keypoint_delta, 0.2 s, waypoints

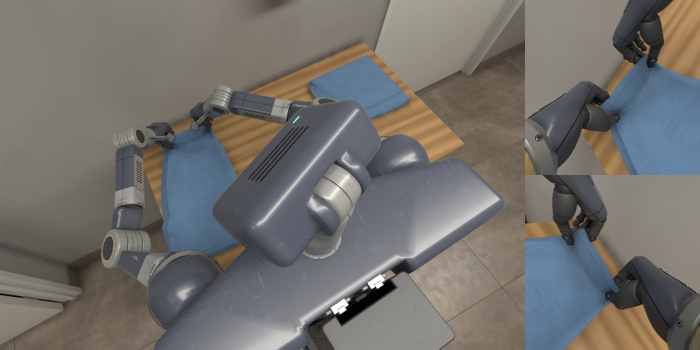R -272 916 655, -2 100 -5, -79 1 61, 1, tips 13 35 124, 17 50 125, 3 51 125, -13 48 122, -28 49 109. L -388 916 593, 7 100 -1, -5 0 -100, 1, tips 17 -41 124, 21 -59 126, 4 -53 126, -13 -49 122, -28 -51 110. Base. Camera 1794, -6 89 45, 100 7 0

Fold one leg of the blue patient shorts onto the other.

R503489495499500502499499502t504524491i502485495m501494497r500499500l500500500 L502489493501500508500499499t501480491i499512495m500508496r500500500l500500500 B500500500
